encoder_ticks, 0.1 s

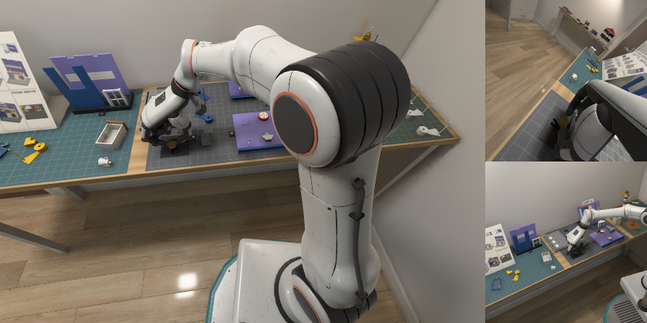R joints -35 19 98 23 68 -111, 438 433 27, 0 0 -100, -29 96 0, 17, tips 24 39 154, 24 92 157, 9 63 95, -14 58 85, -30 57 77. Torso joints 327. Base. Camera 12 164 581, 56 5 -83, 9 -100 0
1645,2264,3159,2314,2824,780,17,24,39,154,24,92,157,9,63,95,-14,58,85,-30,57,77,327,0,0,2048

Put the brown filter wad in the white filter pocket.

1660,2232,3129,2267,2895,792,2,24,42,153,24,89,155,9,62,96,-15,59,85,-30,57,77,327,0,0,2048
